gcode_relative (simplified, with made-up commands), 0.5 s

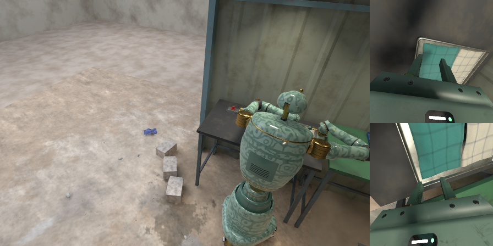R 482 -226 91, 30 5 -95, 93 20 30, 43. L 437 -8 91, 30 6 -95, 93 20 30, 43. Base. Camera -1156 -164 1206, 65 47 -60, 61 -80 2

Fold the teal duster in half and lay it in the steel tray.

T1 G91 G1 X2.3 Y-36.4 Z36.0 A-2.8 B14.2 C-1.8 S58.2
T2 G91 G1 X-11.4 Y35.0 Z36.1 A-3.0 B14.9 C-1.5 S58.2
